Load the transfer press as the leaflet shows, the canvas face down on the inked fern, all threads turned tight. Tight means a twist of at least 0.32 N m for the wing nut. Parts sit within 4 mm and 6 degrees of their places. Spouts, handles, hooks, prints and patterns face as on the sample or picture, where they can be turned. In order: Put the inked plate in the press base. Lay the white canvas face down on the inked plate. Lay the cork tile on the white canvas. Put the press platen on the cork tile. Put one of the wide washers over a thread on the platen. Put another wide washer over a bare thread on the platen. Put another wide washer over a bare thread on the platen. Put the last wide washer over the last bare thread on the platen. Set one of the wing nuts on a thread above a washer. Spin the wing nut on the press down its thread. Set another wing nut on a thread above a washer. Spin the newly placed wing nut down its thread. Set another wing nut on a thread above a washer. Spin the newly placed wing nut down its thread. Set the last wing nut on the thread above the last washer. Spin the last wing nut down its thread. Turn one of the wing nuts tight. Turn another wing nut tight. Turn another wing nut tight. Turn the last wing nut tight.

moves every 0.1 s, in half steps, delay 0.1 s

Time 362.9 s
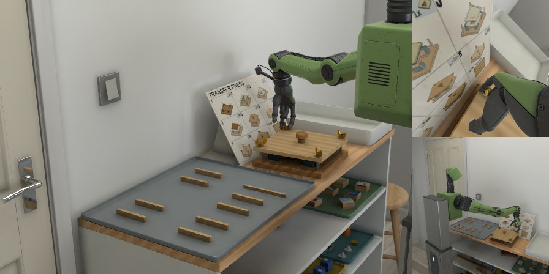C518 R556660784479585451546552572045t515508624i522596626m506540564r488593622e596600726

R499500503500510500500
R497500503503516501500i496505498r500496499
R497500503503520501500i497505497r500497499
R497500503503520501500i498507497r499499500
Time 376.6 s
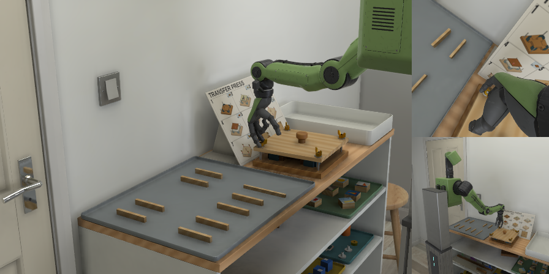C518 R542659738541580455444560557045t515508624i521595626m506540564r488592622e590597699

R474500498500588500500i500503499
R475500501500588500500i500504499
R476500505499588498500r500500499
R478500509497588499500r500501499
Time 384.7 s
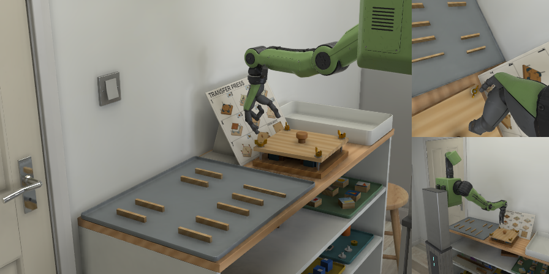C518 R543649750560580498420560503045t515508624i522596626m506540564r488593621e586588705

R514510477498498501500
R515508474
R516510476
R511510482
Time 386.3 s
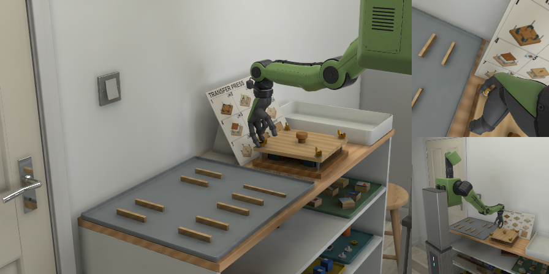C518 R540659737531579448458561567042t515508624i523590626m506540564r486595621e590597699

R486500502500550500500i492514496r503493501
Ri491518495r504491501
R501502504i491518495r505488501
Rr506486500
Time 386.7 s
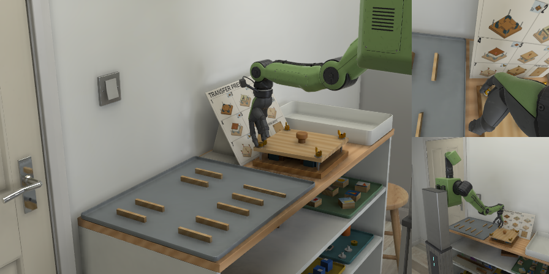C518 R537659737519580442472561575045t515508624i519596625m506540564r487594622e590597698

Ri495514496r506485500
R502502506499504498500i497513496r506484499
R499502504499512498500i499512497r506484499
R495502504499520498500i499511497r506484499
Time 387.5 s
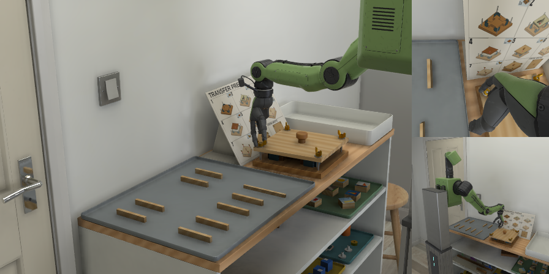C518 R536659737508579440487561578043t515508624i523593626m506540564r489593621e590597698

R494502502500516500500i491511496r500484500
Ri491515496
Ri491518495
R502500499i493518495r503486500
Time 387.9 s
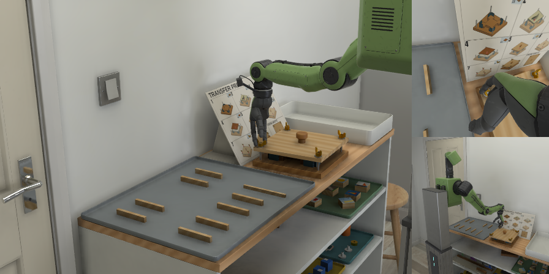C518 R535659737505579439491561579043t515508624i519592626m506540564r486592621e590597698

R502500499497504499500i495518495r505486500
R503502501497512499500i497518495r506486501
R499502503499520498500i499518495r507486501
R497502503499524498500i500516495r507486500
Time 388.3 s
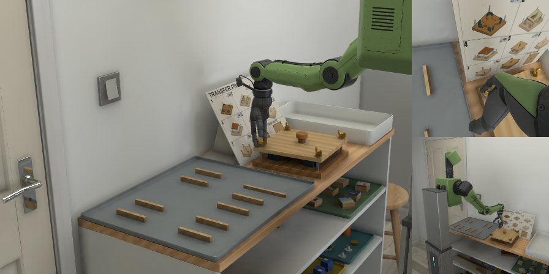C518 R534659737502579439495561579045t515508624i521596626m506540564r488593622e590597698

R495502504500524500500i500514496
R494502502500516500500i497512496r505486499
Ri494511496r503486499
Ri491510496r502487499
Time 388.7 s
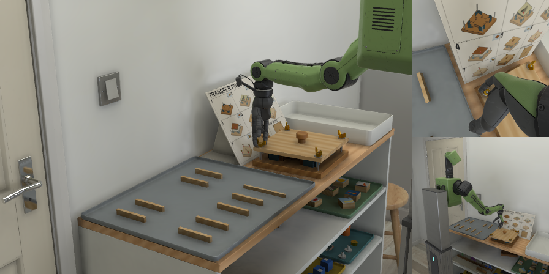C518 R534659738496579439503561579043t515508624i523592626m506540564r489593622e590597698

Rr501487499
R497502499500504500500i491513496r501487499
R498502501497512499500i491516495
R496500501497522499500i492518495r503487500
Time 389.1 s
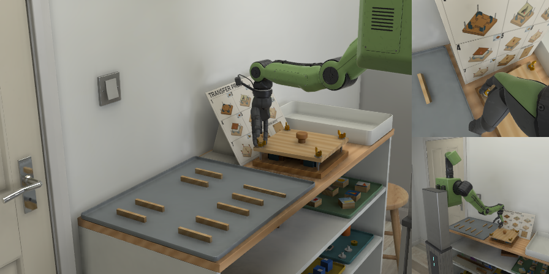C518 R533659738494579439505561579043t515508624i520591626m506540564r486593621e590597698

R497502503497526499500r505486501
R499502503500526500500i493518495r506487501
R501502504500518500500i495517495r508487501
Ri496516495r508487501
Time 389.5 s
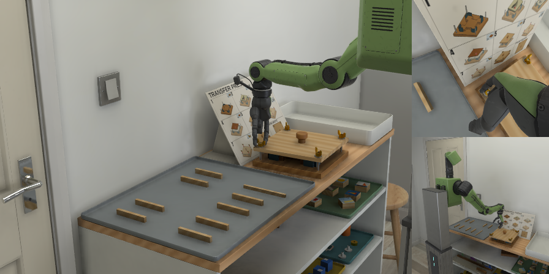C518 R532659738486579440516561577044t515508624i521594626m506540564r486594621e590597698

R503502501i496514496
Ri495512496r507486501
R500502500500506500500i493510496r506485501
R496502499500510500500i491507496r505485500
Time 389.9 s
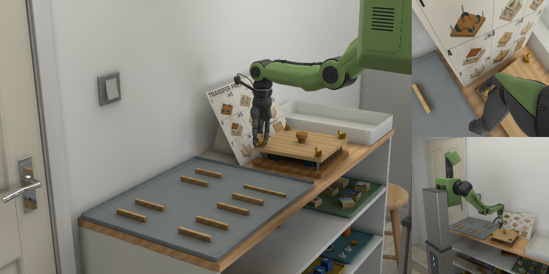C518 R532659739485579440517562577043t515508624i523591626m506540564r488593622e590597699

R496502499500516500500i491508496r504485499
R496502499500518500500i491512496
R496502499500516500500i491518496r504486499
R497502499500512500500i491518496
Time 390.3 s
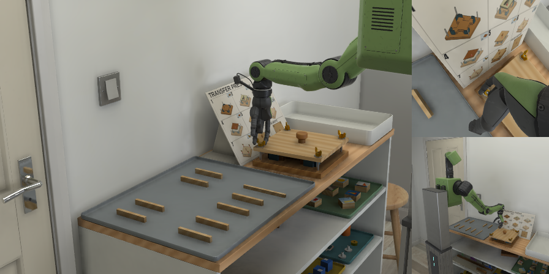C518 R531659739481579441523562575041t515508624i522588626m506540564r487594621e590596699

Ri491518496r506484499
Ri491518495
Rr507483500
Ri491518495
R499502498500510500500
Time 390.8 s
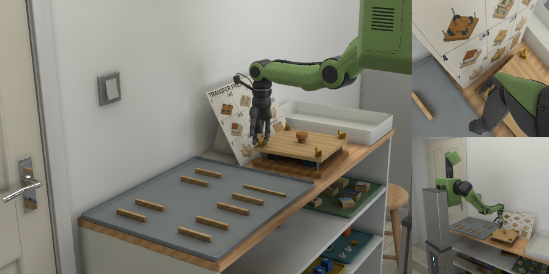C518 R531659739480579442524562575042t515508624i522590626m506540564r486594621e590596699

R498502501500516500500
R498504501498518501500i491517495
R498504501498518501500r507483500
Ri491516495
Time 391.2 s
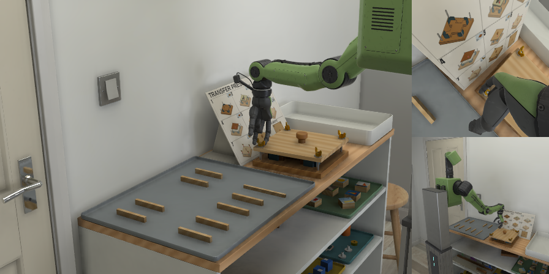C518 R530659740475579444531562572043t515508624i522591627m506540564r486595621e590596699

R499504498500508500500i491514496
Ri491512496
Ri491511496
R501502497500506500500i491509496
R499502498498510501500
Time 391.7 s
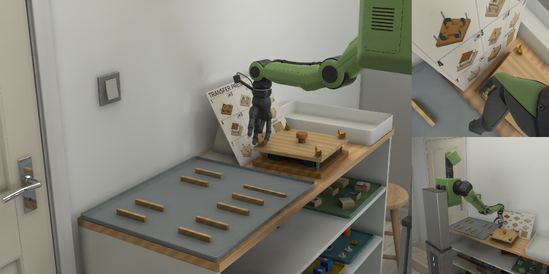C518 R530659740474579444532562572041t515508624i521588627m506540564r487594621e590596699

R497502499498516501500i491514496
R497502499498518501500i491518496
R497504499498516501500i492518496
R499504498498512501500
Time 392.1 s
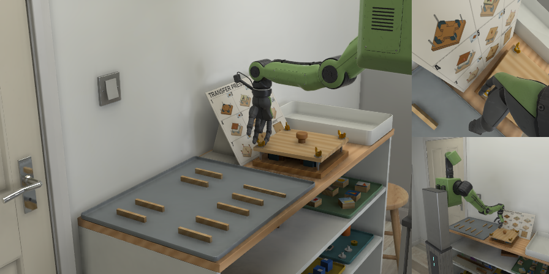C518 R530658741469579446538562569040t515508624i520585626m506540564r487595621e589596699

Ri492518496
hold
hold
hold
Ri493518496
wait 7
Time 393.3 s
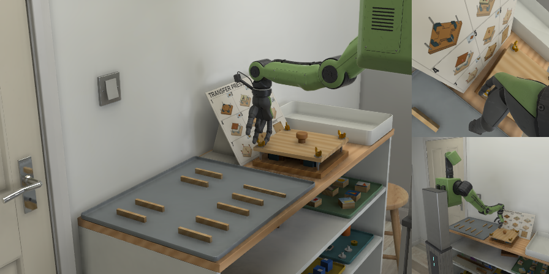C518 R530658741468579447540562568040t515508624i521585627m506540564r487596621e590596699

hold
R505504490500476500500
R510504484500448500500
R514504483500434500500i494518496r506482499
R516504485500432500500i496518496r505483499
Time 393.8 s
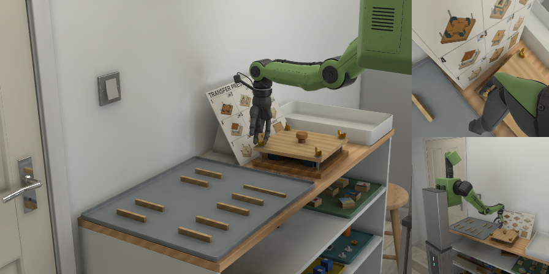C518 R532658739485579441517561577042t515508624i519589626m506540564r489592622e590597699

R517500486500432500500i498518496r503485499
R515494487500432500500i501518496r500489500
R514482491500438500500i505518495r497494500
R513470494500444500500i507511497r493504500
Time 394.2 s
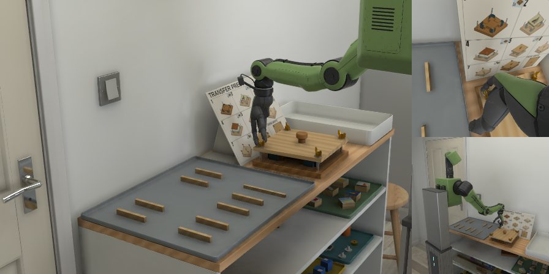C518 R537657738514579441479561577051t515508624i520608622m506540564r490581622e591598698

R511466495500456500500i503494502r495511500
R509468495500468500500i499487504r499509500
R504480499500484500500i497488503r502505500
Ri498493501
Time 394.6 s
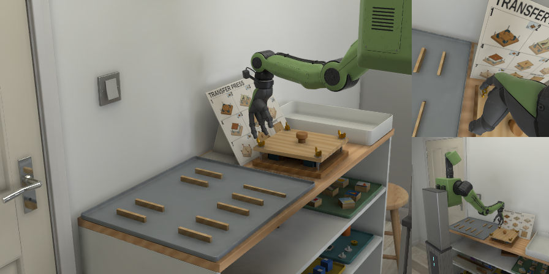C518 R539650737528580446461560569046t515508624i522598625m506540564r487592622e591598698

hold
hold
R506494494500486500500
R514488490500470500500
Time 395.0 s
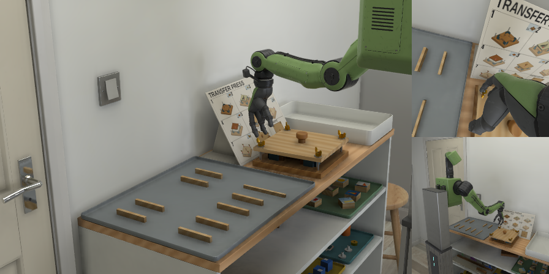C518 R540650737530580447458560568045t515508624i521596625m506540564r488592622e591598698

R521486485500454500500
R524488484501442502500
R532492482501430504500
R536494481503422503500
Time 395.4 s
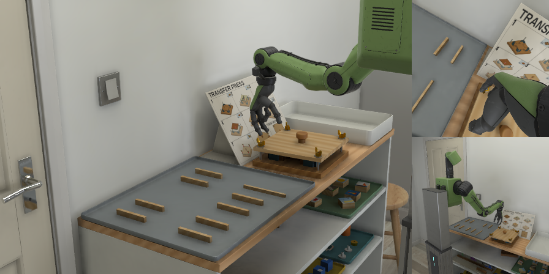C518 R546648735547581464434559546045t515508624i521596625m506540564r488592622e594602694

R538496482503420503500
R540496481506420505500
R541498483506418505500
R541498485507418502500
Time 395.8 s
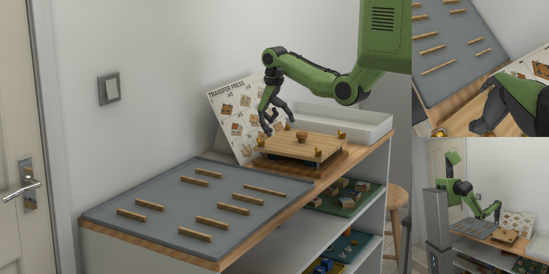C518 R554647732555583499417555503045t515508624i521596625m506540564r488592622e599608688

R540498488507418502500
R540500486509418501500
R540502486509420501500
R541502485511420501500
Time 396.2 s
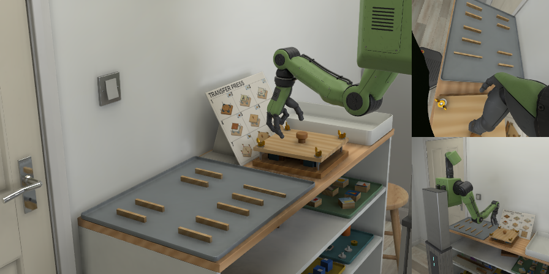C518 R562647730544583534428555459045t515508624i521596625m506540564r488592622e606614680

R542500487511420501500
R541502485512420498500
R543502483511420496500
R541502483513422496500
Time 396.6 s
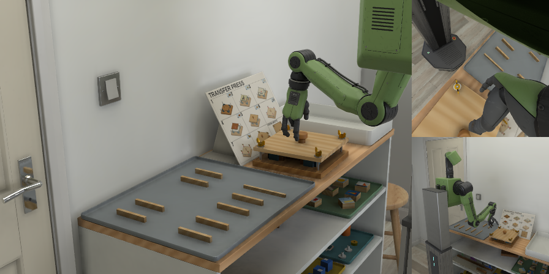C518 R570647728515579559461560430045t515508624i521596625m506540564r488592622e616619672

R536502482511430496500
R533504484509440495500
R527506487506454494500
R522508491505468494500
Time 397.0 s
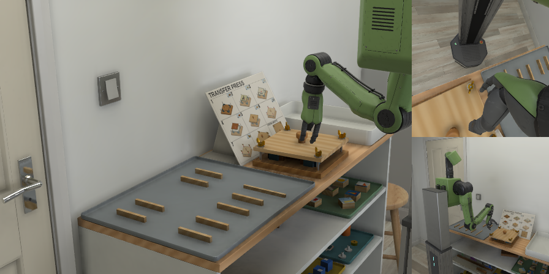C518 R576647724489574566496566425045t515508624i521596625m506540564r488592622e625621665

R513506496501484496500
R506504498
R500502500500500500500
hold
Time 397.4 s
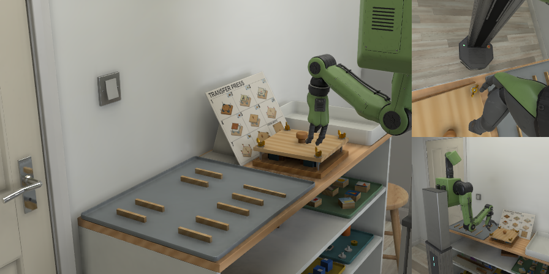C518 R577648724486574566503567426045t515508624i521596625m506540564r488592622e627622664

hold
hold
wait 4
R517506514503500495500
R532516528505500490500
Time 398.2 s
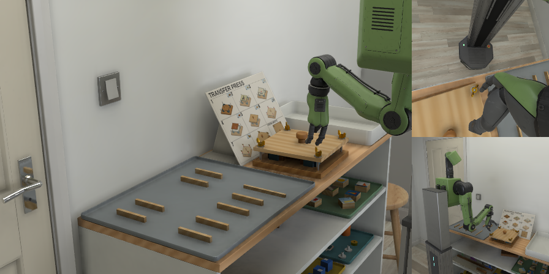C518 R579649725487574566504567426045t515508624i521596625m506540564r488592622e628622665

R529526527503500491500
R517530516502502493500
R510534505499514498500
R508534500497528499500
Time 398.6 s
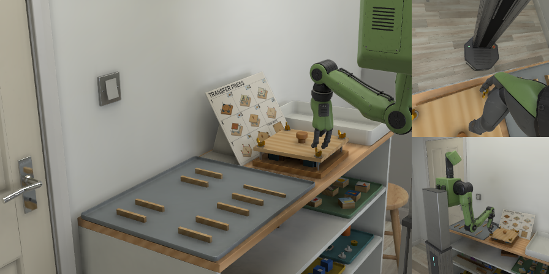C518 R583655729493573568504568427045t515508624i521596625m506540564r488592622e631622667

R509524495496544501500
R512512492497556505500
R515504487500574506500
R517502482499588509500
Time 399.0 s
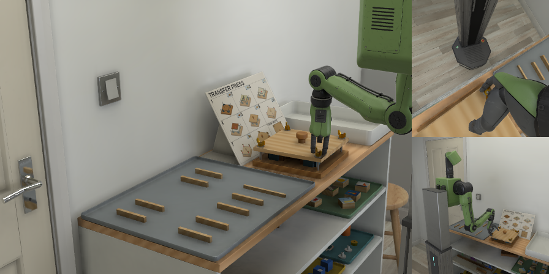C518 R587659727518575564473566430045t515508624i521596625m506540564r488592622e632622667

R514502479499596509500
R509502474499596509500i498502500
R504502474499598509500i496505500
R500502473499598509500i494506499r502497500
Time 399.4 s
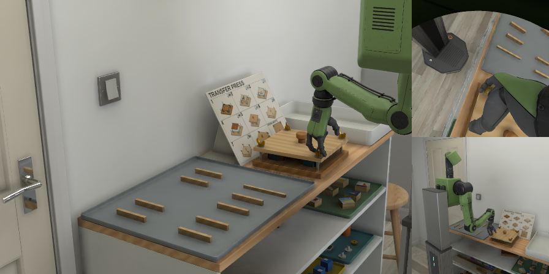C518 R591659721551577538431563465044t515508624i523594626m506540564r486594621e633622667

R494502475499598511500i492507498r503496500
R492502473499598511500r503496500
R487502477499598511500i498507498
R483502478497600511500i502509497r502497501
